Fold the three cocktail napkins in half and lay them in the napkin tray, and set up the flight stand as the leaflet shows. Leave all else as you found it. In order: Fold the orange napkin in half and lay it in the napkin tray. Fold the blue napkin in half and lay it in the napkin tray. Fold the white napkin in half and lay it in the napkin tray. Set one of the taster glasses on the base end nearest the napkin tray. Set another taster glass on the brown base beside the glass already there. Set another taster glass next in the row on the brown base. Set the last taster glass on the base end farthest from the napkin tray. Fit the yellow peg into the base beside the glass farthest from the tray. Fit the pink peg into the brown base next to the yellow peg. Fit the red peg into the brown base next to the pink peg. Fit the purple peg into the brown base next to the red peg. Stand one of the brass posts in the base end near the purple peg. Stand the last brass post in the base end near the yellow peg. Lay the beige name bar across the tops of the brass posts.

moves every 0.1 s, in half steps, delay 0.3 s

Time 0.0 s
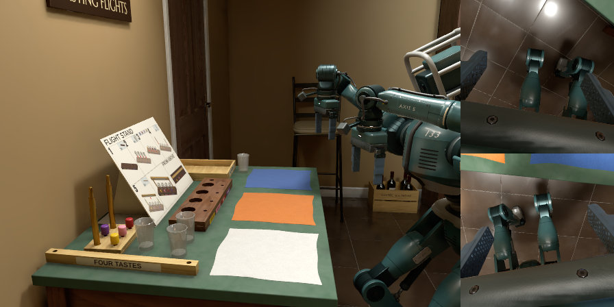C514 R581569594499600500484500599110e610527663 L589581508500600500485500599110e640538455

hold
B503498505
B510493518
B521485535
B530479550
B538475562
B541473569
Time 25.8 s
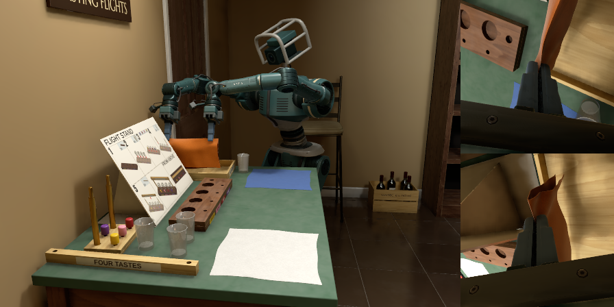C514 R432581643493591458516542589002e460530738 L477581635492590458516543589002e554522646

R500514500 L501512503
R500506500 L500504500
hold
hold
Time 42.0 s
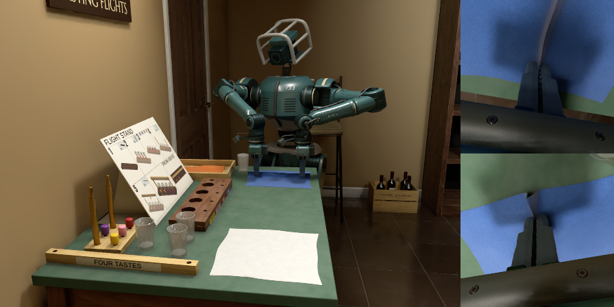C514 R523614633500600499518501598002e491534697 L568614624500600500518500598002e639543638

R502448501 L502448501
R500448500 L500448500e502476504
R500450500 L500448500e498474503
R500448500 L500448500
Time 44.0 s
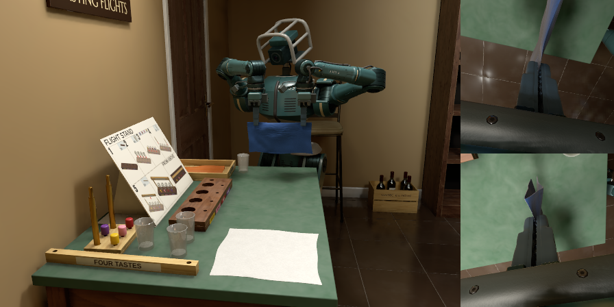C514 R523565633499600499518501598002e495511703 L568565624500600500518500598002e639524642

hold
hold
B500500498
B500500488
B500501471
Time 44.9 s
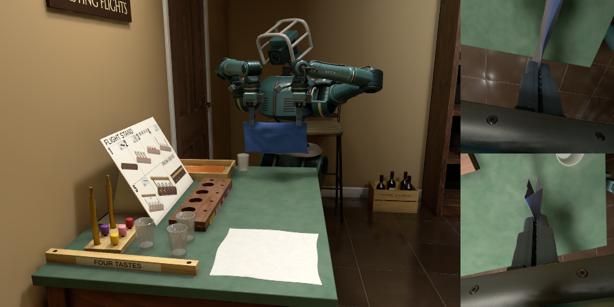C514 R515565637499600499526501597002e492511709 L559565624500600500525500597002e631524637

B500501458
B500500476
hold
hold
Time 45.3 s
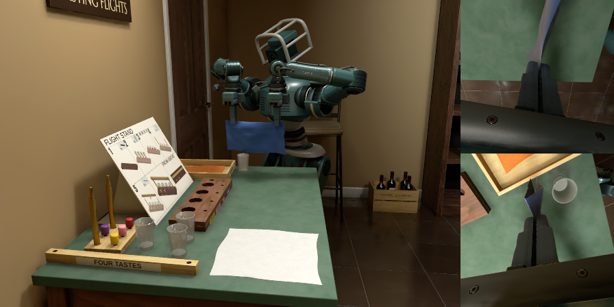C514 R499565646500600499539501592002e487511719 L541565627500600500539500592002e616524629

B500500500
hold
hold
hold
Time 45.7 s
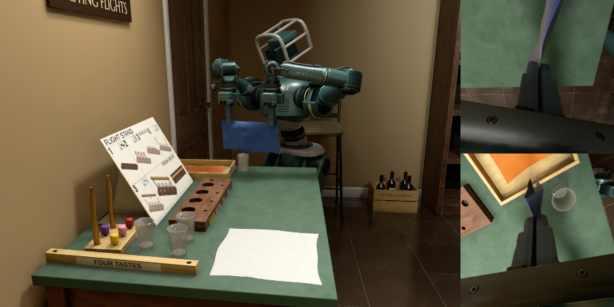C514 R497565648499600500542501591002e486511723 L538565628500600500541500591002e611524628

hold
R464500505493494503500 L467500515492494502500
R427500511485488505500 L435500532485488505500
R405498516481486504500 L416500544482486505500
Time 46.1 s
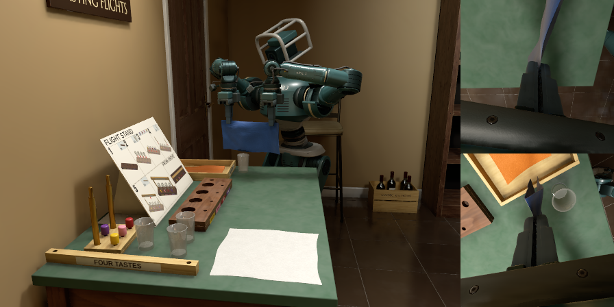C514 R496565648499600500542501591002e486511723 L538565628500600500541500591002e611524628

R408500515482486505500 L417498542481486507500
R413498514483484508500 L420498537481486507500e425470519
R414500512483484508500 L421500536481486507500
R419500508485490505500 L425502526484490507500
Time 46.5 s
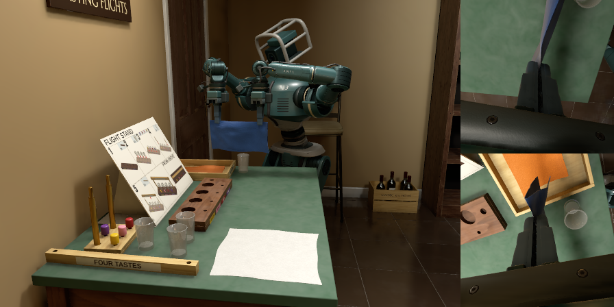C514 R482564650497599489534511593002e478510730 L525565634498599490534510594002e601521628

R429504500489494503500 L433504512488494504500
R435504495490496501500 L437504503491494504500
R435504495489496503500 L437504503492496502500
R431504497489496503500 L436504505491496504500
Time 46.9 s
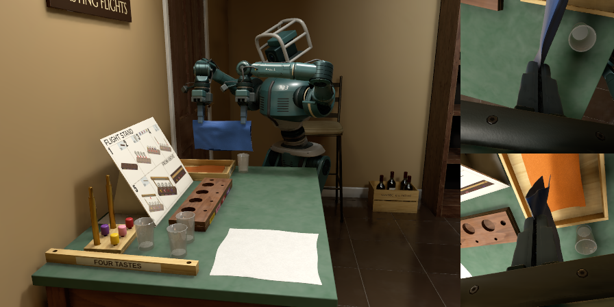C514 R463565652494597477524523594002e467512740 L507565640495597477525524594002e582516633

R434506496491494504500 L436504505491496504500
R435504495492494502500 L437504503491494504500e443496535
R434504496492496502500 L437504503491496504500
R434504496489496503500 L436502505489496503500
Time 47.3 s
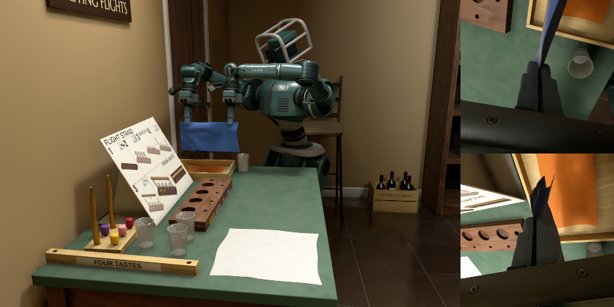C514 R451565651494596471521530593002e464515742 L496565641494596471521529593002e572516637

R439506495489496503500 L440506502489496503500
R459516493492498502500 L462516497
R483526489494500501500e497510498 L485526490494498501500
R497530486496500502500 L499532487494500501500
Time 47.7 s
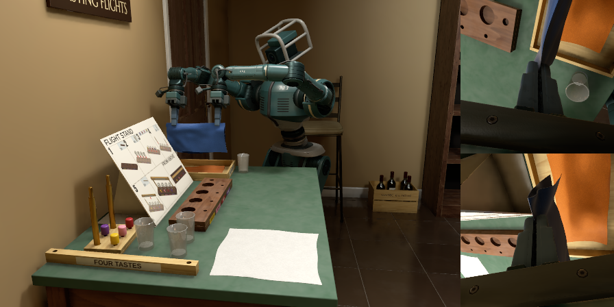C514 R437566650493593465517536592002e461520742 L482566642494593465518536592002e560516645

R499530487496500502500 L499532487494500501500
R497534489494500501500 L497532489496500502500
R497530489494500501500 L497530489496500502500
R500520493 L500518493497500501500
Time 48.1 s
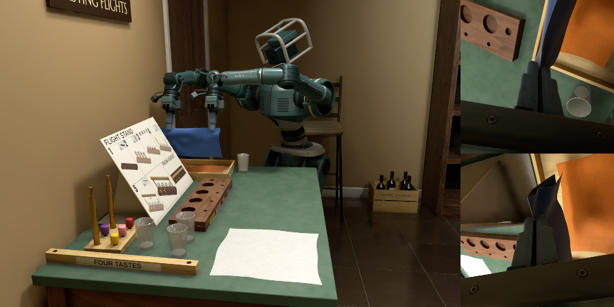C514 R433572648493592461516540590002e460524741 L479572639493591460516541590002e555519647

hold
hold
hold
hold
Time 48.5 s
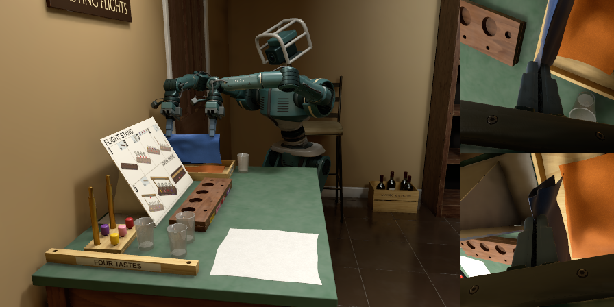C514 R433576646492591459516542589002e459526741 L478576638493591458516542589002e555521646

hold
hold
hold
hold
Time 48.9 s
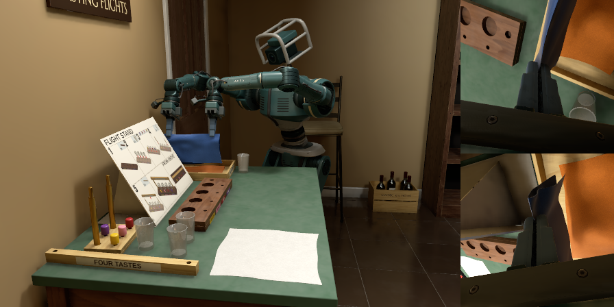C514 R433576646492591459516542589002e459526741 L479576638493591458516542589002e555521646

R500516500 L498516499
R498532499498500499500 L498534499
R497544498 L497544498
R498542499 L497542498e497514498
R502538501 L500540500e496512500
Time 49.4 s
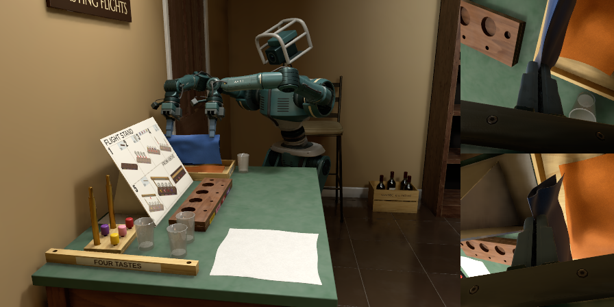C514 R433578646492591459516542589002e459526741 L478578638493591458516542589002e555521646

R501536506 L501536506
R503532518 L504532517
R505526529 L506526528
R506518532 L506520532
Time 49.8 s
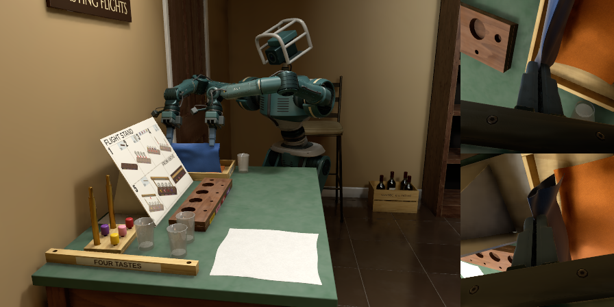C514 R433587646493590458516543589002e458530742 L478587638493591458516542589002e554525645

R505516527 L505518529
R506518525 L505518527
R506518525 L506518525
R503520525 L506518525
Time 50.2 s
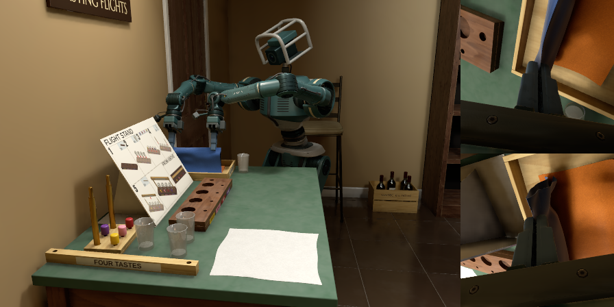C514 R434592651493590458516543589002e455531747 L479592643492591458516542589002e553527645

R504522524 L504520524
R504524524 L504524524
R504524524e493498519 L504526524
R504524524e494496517 L504524524
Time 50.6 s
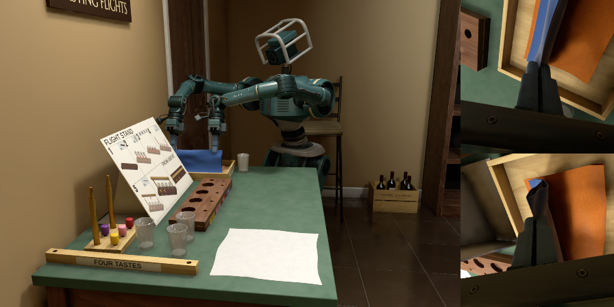C514 R435596657493590458516543589002e452531752 L480596648492591458516542589002e552528646

R504524524 L504524524
R504528524 L504528524
R506532525 L506532525
R505534527 L506534525
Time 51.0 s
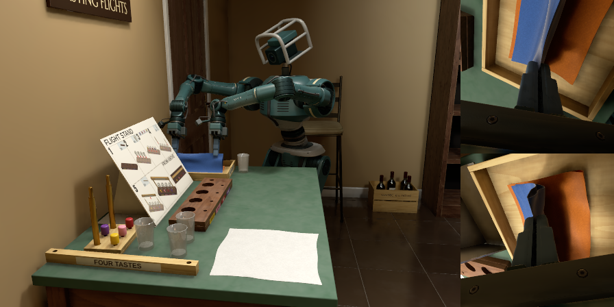C514 R436602662493590458516543589002e450531757 L481602654492591458516542589002e550531647

R505534527 L504532524e485510512
R503526518 L503526518
R503518511 L501518513
R503512507 L503512507
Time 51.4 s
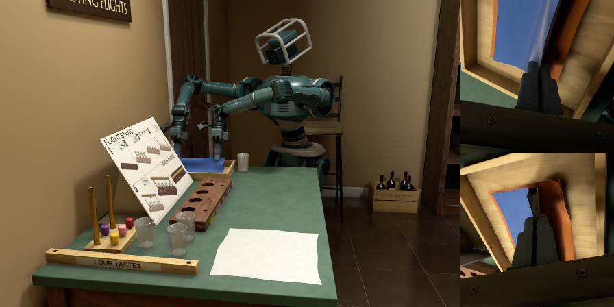C514 R437607667493590458516543589002e449532760 L482608659492591459516542589002e548533648

R501510506 L503510507
R500506504
L499504502
hold
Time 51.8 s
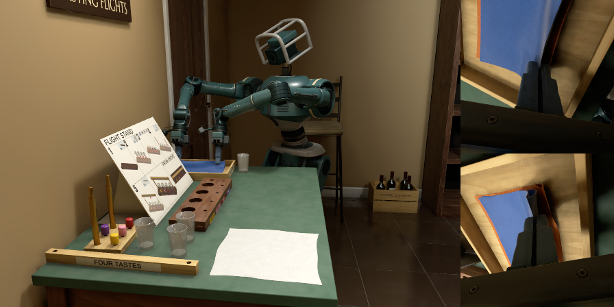C514 R437611669493590458516543589002e448533762 L482611661492591459516542589002e547535649

L500500500
R498500499500500500510 L500498500500500500510
R498500499500500500507 L500498500500500500507
R501500498502500501511 L501498498497498501510
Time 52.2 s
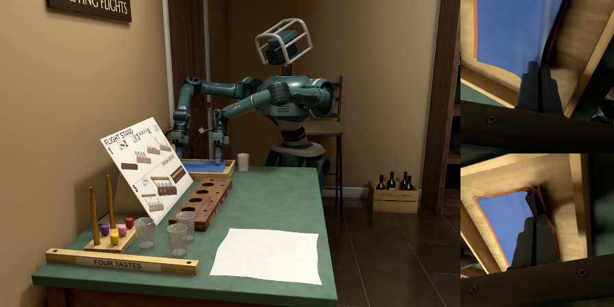C514 R437612670493590458516543589002e448534763 L482612661492591459516542589002e547535650

hold
R500498500501500503506 L500498500500500500505
R498494503 L501494503
R500488507500500500500 L501488506
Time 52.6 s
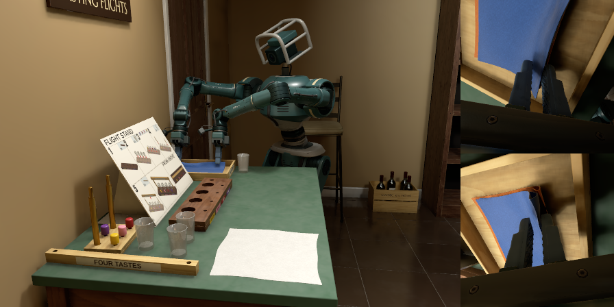C514 R437612669493591459516542589012e448533762 L482612661493590458516543589016e546535650

R502486508 L502486508
R504486509500500500503 L503484511500500500503
R503474511 L501476513
R503462511 L501462513
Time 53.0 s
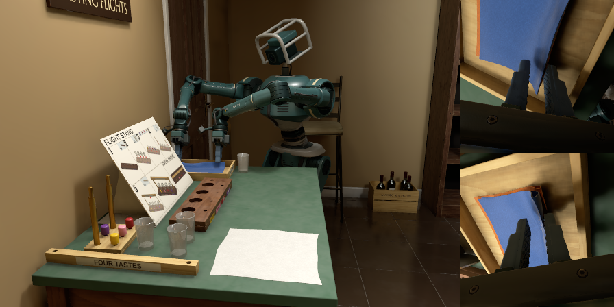C514 R437610670492591459516542589018e448533763 L483610662492590458516543589018e547534650

R503454511 L503454511
R503454511501500498505 L503454511500500500505
R501450506509500496500 L501452506508500498500
R500446500519500496504e513470475 L500446500519500496504e519476488
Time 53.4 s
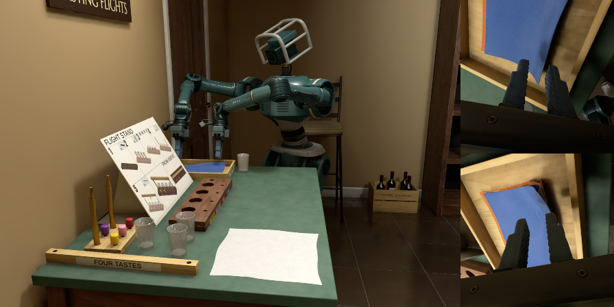C514 R438603673492591459516542589021e448529767 L483603665492590458516543589021e547530650

R500442496524498496500e519468462 L500442496525500494500
R502446497522498495500 L500446496524500496500
R501466498514500497500 L499466497
hold
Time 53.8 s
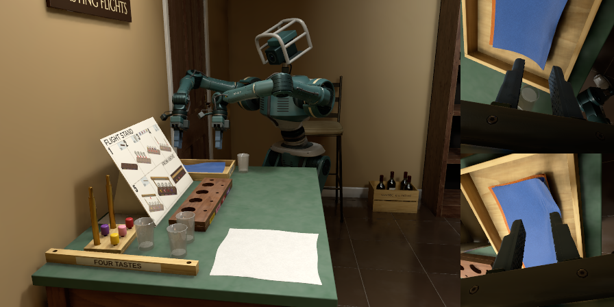C514 R438592673494595469517532593030e450523764 L483592665494595468517532593030e551526648

R500500500 L499500502500500500500
hold
L500500500
B498503499
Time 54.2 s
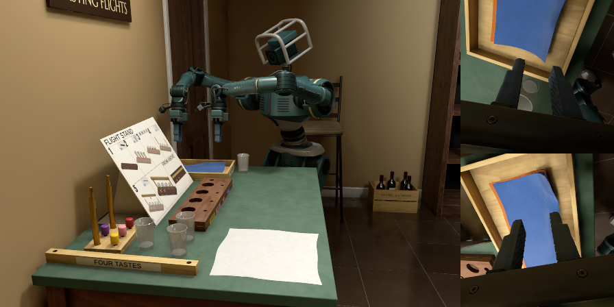C514 R438587673495597475517526595030e452522761 L483587665495596474517527595030e552525647

B494508498
B489514496
B485519495
B481524494
B478529492
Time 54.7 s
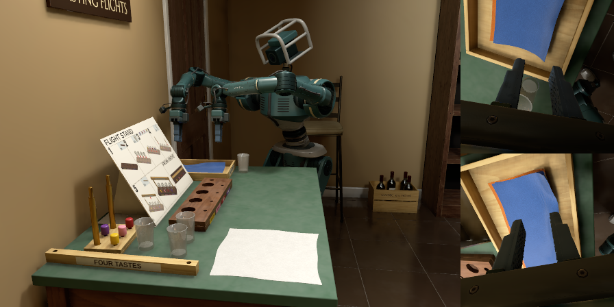C514 R439588673495597474517526595030e453522761 L484587665495596474517527595030e553525647

B476533491
B474535490
B472537490
B471538490
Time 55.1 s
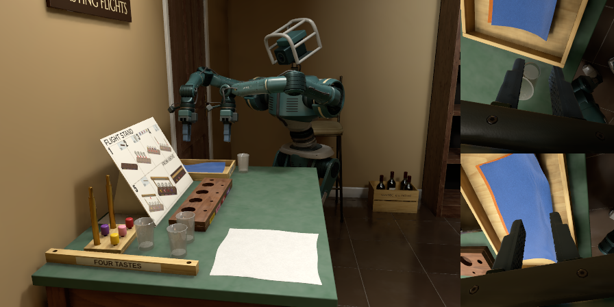C514 R450588674495597475519526595030e466522762 L495587665495596474519527595030e564525646

B471538490
B472537490
B473535490
B475533491
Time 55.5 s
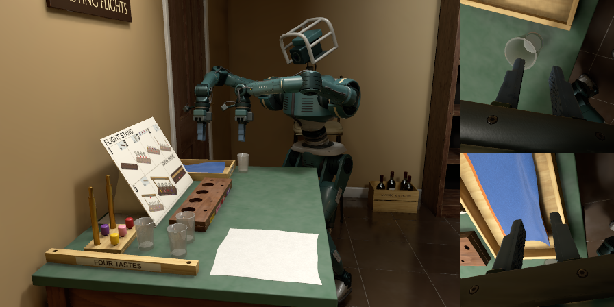C514 R466587675494597475522526594030e485522762 L511587665494596474521527594030e579525643

B478529492
B481525494
B484520495
B488515496
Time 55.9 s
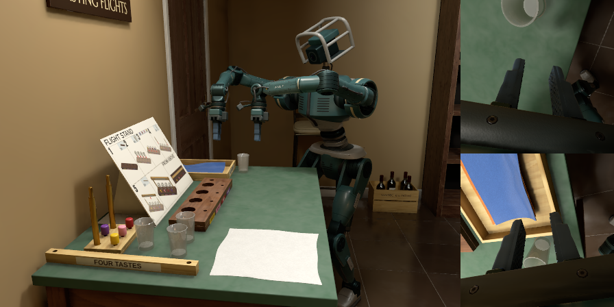C514 R483587676493597475524526593030e504522762 L528587664493596474524527593030e595525641

B493509497
hold
B500502500
B501505499
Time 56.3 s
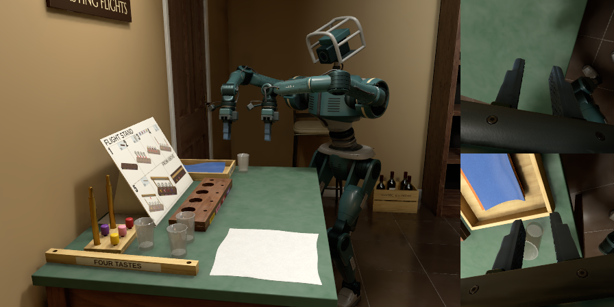C514 R493587675493597475526526593030e515522762 L538587663493596474525527593030e604525639

B501510498
B501515498
B501519498
B501522497
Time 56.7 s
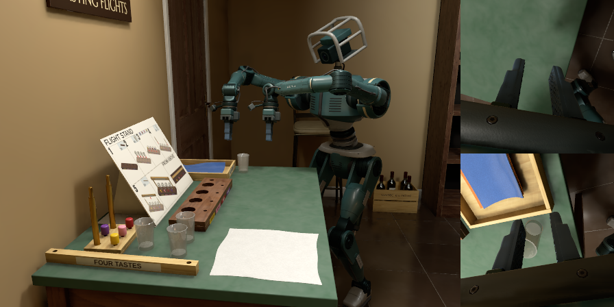C514 R494587675493597475526526593030e517522761 L538587663493596474526527593030e606525638

B501525496
B502528495
B502530495
B502533495
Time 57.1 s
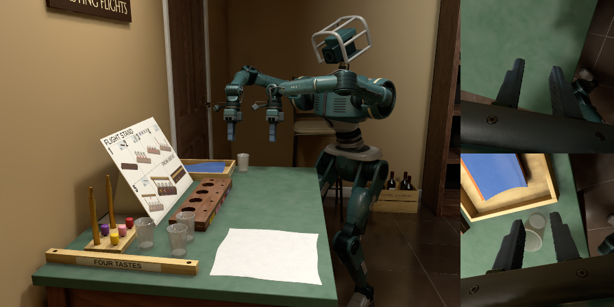C514 R498587670493597475527526593030e521522756 L542587657493596474526527593030e609525632

B502535495
B503537494
B503539494
B503540494
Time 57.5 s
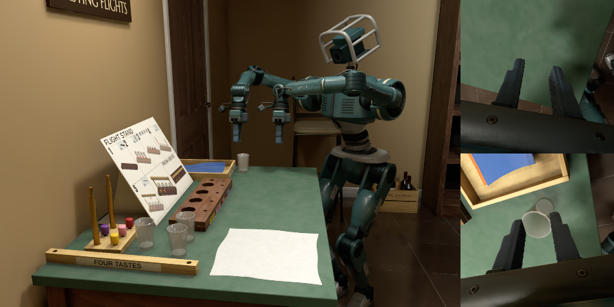C514 R505587661492597475528526592030e531522745 L549587647492596475528527592030e617525620

B503540494
B503540493
B503540493
B502539494
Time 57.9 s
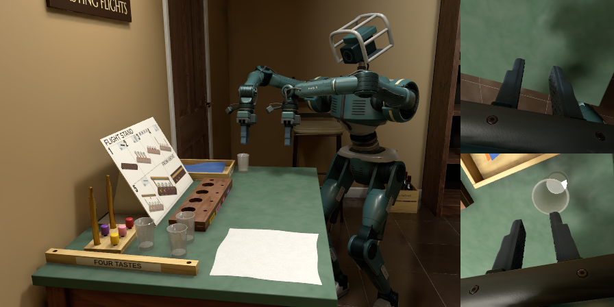C514 R512587651492597475530526592030e538522736 L556587637492596475529527592030e622525610

B502538494
B502537494
B503535495
B503533495
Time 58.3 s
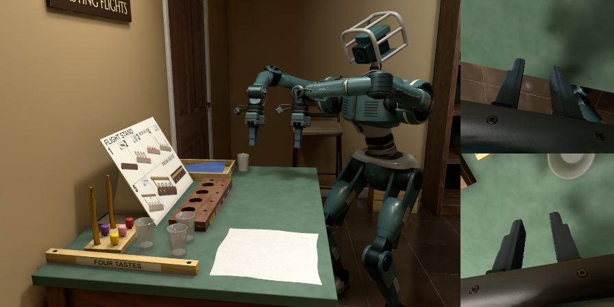C514 R521587640491597476531526591030e548522725 L564587625491596475531527591030e629525597

B502530495
B502527496
B501524497
B501521497
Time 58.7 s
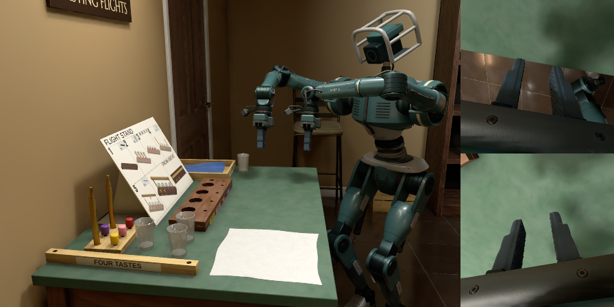C514 R528587628491597476533526591030e558522712 L571587613491596475533527591030e637525582

B501518497
B501514497
B501509498
B501505499
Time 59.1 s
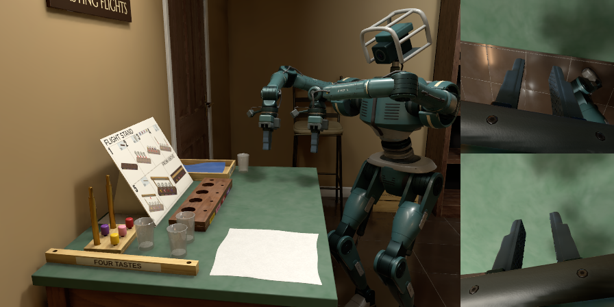C514 R533587622491597476534526590030e563522705 L576587605491596475534527590030e641525575

hold
B503503500
B506505500
B511509500
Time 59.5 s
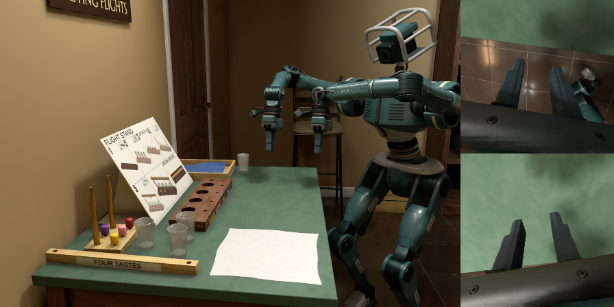C514 R534587619490597476534526590030e564522703 L577587603490596475534527590030e642525572

B515513499
B519517499
B522519499
B525522499
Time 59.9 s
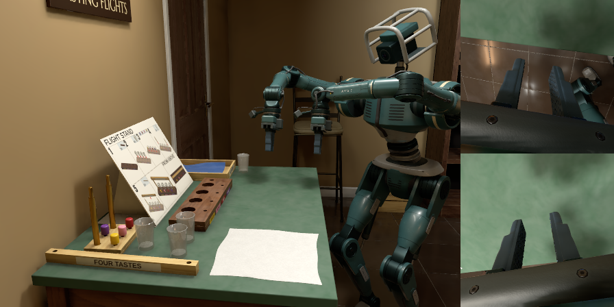C514 R533587616490597476534526590030e563522698 L576587599490596475534527590030e640525568

B529525498
B532528498
B535530498
B538532498
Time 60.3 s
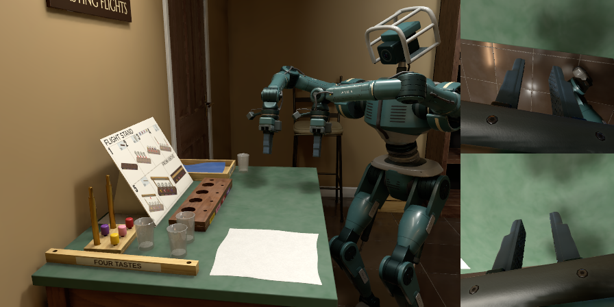C514 R531587606490597476535526590030e561522689 L573587589490596475534527590030e638525558

B540534498
B542536498
B544537498
B546538498
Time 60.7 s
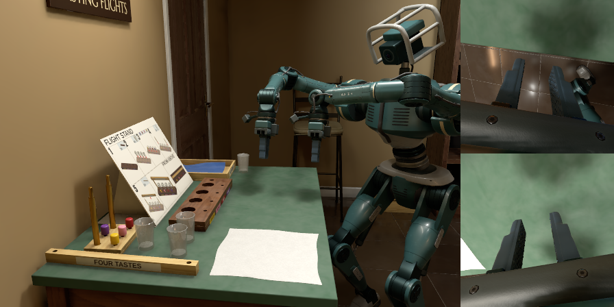C514 R525587588490597476535526590030e556522672 L568587571490596475535527590030e632525540

B547540498
B547541497
B548541497
B548540498
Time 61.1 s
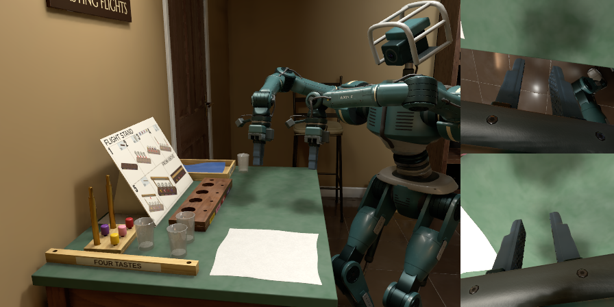C514 R517587563490597476536526590030e548522643 L560587546490596475535527590030e623525512

B548541498
B547541498
B546540497
B545538497
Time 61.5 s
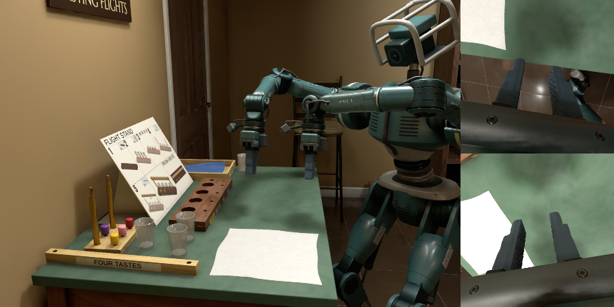C514 R511587542490597476536526589030e543522625 L554587524490596475536527589030e617525493

B544537498
B542536498
B540534498
B538532498
